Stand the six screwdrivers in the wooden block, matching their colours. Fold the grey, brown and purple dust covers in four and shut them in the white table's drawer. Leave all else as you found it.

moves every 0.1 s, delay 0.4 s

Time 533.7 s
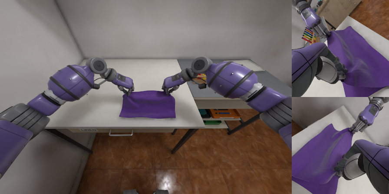C548 R535604354500598520400500500000t512544624i522550626m501553626r487547622e597554285 L476604354500598520400500501000t516459624i525450626m506451625r490457556e414563285 E500549

R500523516496500499500 L499524515497500501500
R500521513497501499500 L500521512497500500500
R500519508497501500500 L500518509497500500500
R501516505498500500500 L500515506
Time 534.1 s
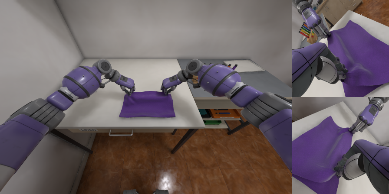C548 R535614362499599516400499500000t512544624i522550626m501553626r487547622e586557291 L476614362500599515400500500000t516459624i525450626m506451625r490457556e424564290 E500549

R500511504499500500500 L500511504499500501500
R500505502499500499500
hold
L500500500
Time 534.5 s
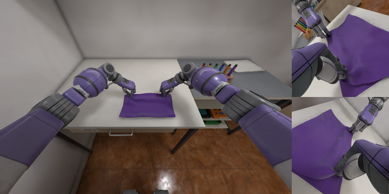C548 R535622366500599511400500500000t512544623i522550626m501553626r487547622e576559295 L476622366500599511400500501000t516459624i525450626m506451625r490457556e434563294 E500549

hold
Rt510542473 Lt506457473
R502500501t507529484i498483492m503492495r499507501 L499500500t503470484i494514493m499511491r500501502
R503500500t504500498i499505499m503508499r499515501 L497500500t500499497i498494499m501490498r500501505
R503500500t503477502i500521501m502516500r500523501 L496500500t499520501i500477501m500480500r500502509
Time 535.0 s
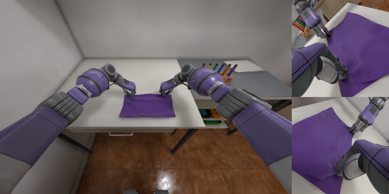C548 R535623367500599510400500500000t512544623i522550626m501553626r487547622e574559296 L476623366499599510400499501000t516459624i525450626m506451625r490457556e435563295 E500549

R503500500t505474501i501525499m502517498r500521499 L497500500t498525501i498478500m500476501r500502508
R502500500t504475501i501522499m501516500r501513499 L498500500t498524501i499481499m500480501r500501505
R502500500t501490500i500508499m501508500r501506499 L497500500t499510500i498493499m500491500r500500502
R503500500t500498500i500501500 L497500500t500502500m500499500
R503500500t499502500 L497500500i500501500
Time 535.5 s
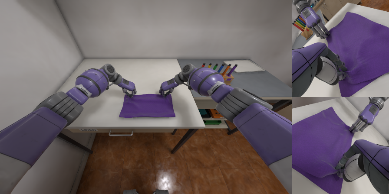C548 R536623367500599510400500500014t514534624i521562626m503564626r487565623e574558296 L474623366499599510400499501014t516466624i525437626m506438624r490459562e435563295 E500549

R503500500m500499500 L498500500
R502500500 L497500500t500499500
R502500500 L497500500
R502500500 L497500500
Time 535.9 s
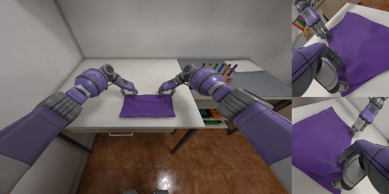C548 R537623367500599510400500500043t515518624i521575625m504575625r488575622e574558296 L473623366499599510400499501042t515482624i523425625m506425625r490460566e434563295 E500549

R502500500
hold
hold
hold
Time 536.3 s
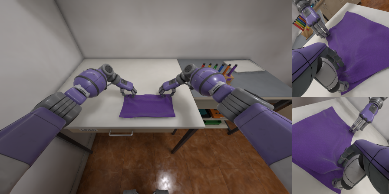C548 R538623367500599510400500500040t515519624i521575625m504574625r488575622e575558295 L472623366499599510400499501040t515481624i524426625m506426625r490460566e434563295 E500549

hold
hold
R499500500 L501500500
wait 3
R500494500 L499490500
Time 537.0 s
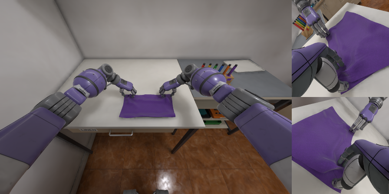C548 R539623367500599510400500500040t515519624i521575625m504574625r488575622e575558295 L472623366499599510400499501040t515481624i524426625m506426625r490460566e434563295 E500549

R501489500 L498481499500499499500t500497500i500502500m500503500
R502483500 L496475498500496499500t500495500i500504500m500505500e480494495
R502481499 L494475495500493499500i500504500m500505500
R502481496499500501500 L491481494501489498500t500496500i500504500m500505500
R502483491498500501500 L490489492501485498500t500496500i500504500m500504500
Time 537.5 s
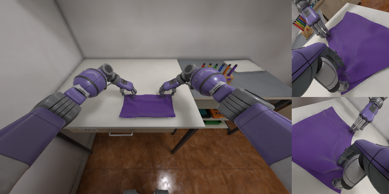C548 R539622367500599510400500500040t515519624i521575625m504574625r488575622e576558295 L472620366499599510400499500040t515481624i524426625m506426625r490460566e431562294 E500549

R504486487498500500500e520494494 L490492491501483498500t500499500i500502500m500501500
R504489484497500500500 L490492490502483497500t501490498i499504499m500505498r500500499
R504491483497500500500 L491492491502484497500t500499500i500501500m500501500r500500501
R504491482497500500500 L490492491501484497500t500493498i499503499m500504499r500500499
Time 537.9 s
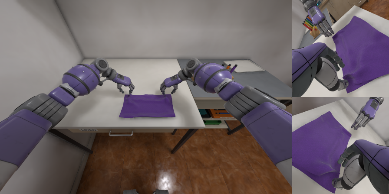C548 R540614365500600509400500500040t515519624i521575625m504574625r488575622e581556294 L469612364500599511401502487029t515476624i524431625m506432625r490460566e419562289 E500549

R503492482497500501500 L491495490502484497500t501485496i499508499m500507498r500500497
R502494481497500501500 L491498489503484497500t500500501i500499500m500500501r500501500
R501496480 L492499489503484497500t499507502i501498501m500496501r500500501
R501498480499500500500 L492500489504484496500r500500502
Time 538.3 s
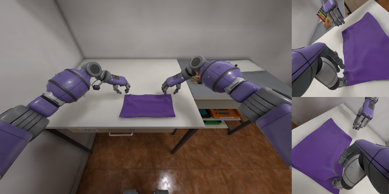C548 R541609358500600506400500500040t515519624i521575625m504574625r488575622e590554290 L465608360500599514408506462021t515470624i524434625m506435625r490460566e409564280 E500549

R501500480498500500500 L492500489504484496500
R500500479 L492501489504484496500
R500500479 L493501489504484496500
R500501480499500500500 L493500489503485497500e491503481
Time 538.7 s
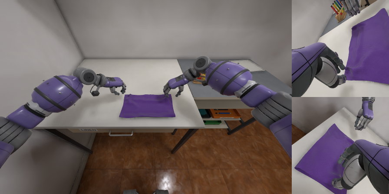C548 R542606350500600503400500500040t515519624i521575625m504574625r488575622e597554285 L461607356501598519420512441019t515469624i524435625m506435625r490460565e401566270 E500549

R500500483 L494500490503486497500
R500500486 L494500492503488497500
R500500489499500500500 L496501494502491498500
R500500492 L497500496501494499500
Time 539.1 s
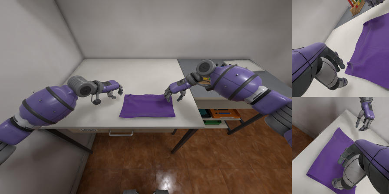C548 R542607341500600501400500500040t515519624i521575625m504574625r488575622e603555279 L458607351501597525437520425023t514472624i524434625m506434625r490460566e396568261 E500549

L499500498501497499500
R500500499
hold
hold
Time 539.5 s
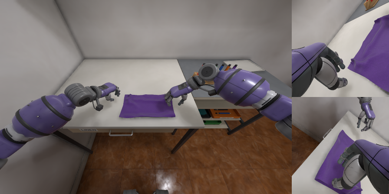C548 R542607335500600500400500500040t515519624i521575625m504574625r488575622e606555276 L455607348501596529451525417023t514472624i524434625m506434625r490460566e395570256 E500549

hold
B493499500
B481497500
L500499497 B466494500
B455492500
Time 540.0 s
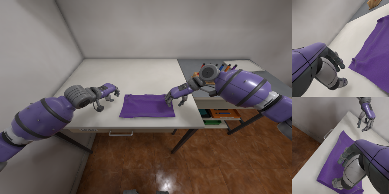C548 R542607334500600500400500500040t515519624i521575625m504574625r488575622e606555276 L455607348501596530452526416023t514472624i524434625m506434625r490460566e395571256 E500549

B447491500
B441491500
B440491500
B442490500
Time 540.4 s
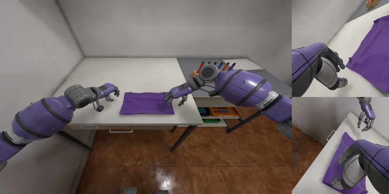C549 R542607334500600500400500500040t515519624i521575625m504574625r488575622e606555273 L455607347501596529452526416023t514472624i524434625m506434625r490460566e395571253 E500549

B450491500
B458493500
B469495500
B483497500
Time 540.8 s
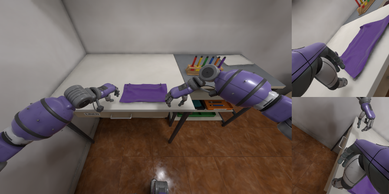C548 R542607334500600500400500500040t515519624i521575625m504574625r488575622e607555273 L455607348501596530452526416023t514472624i524434625m506434625r490460566e396571253 E500549

hold
hold
hold
hold
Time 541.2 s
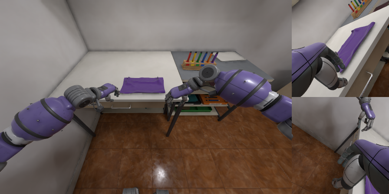C548 R542607334500600500400500500040t515519624i521575625m504574625r488575622e606555276 L455607348501595530452527416023t514472624i524434625m506434625r490460566e395571256 E500549

hold
hold
hold
L501503497501503500500
